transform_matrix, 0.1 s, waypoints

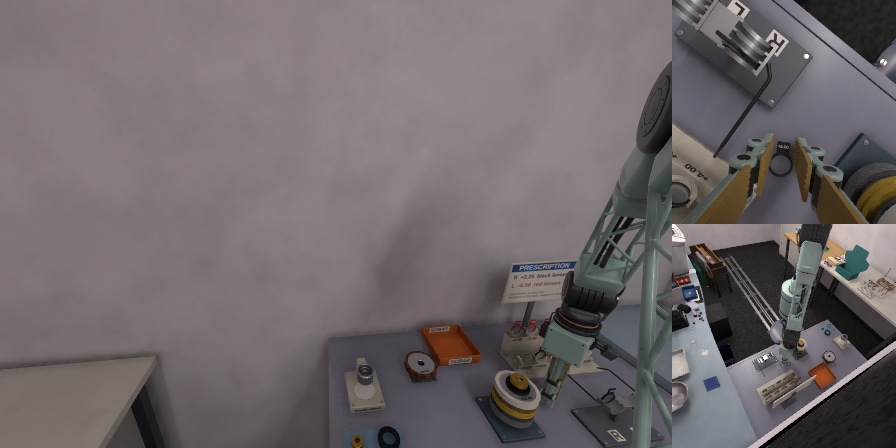R 552 -474 40, 0 0 -100, -49 87 0, 30. Camera 72 199 757, 93 -11 -34, -12 -99 0
matrix: -0.872 -0.489 -0.004 0.552 -0.489 0.872 0.002 -0.474 0.003 0.003 -1.000 0.040; gripper: 0.030

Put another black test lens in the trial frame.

matrix: -0.879 -0.478 -0.004 0.551 -0.478 0.879 0.002 -0.474 0.003 0.003 -1.000 0.034
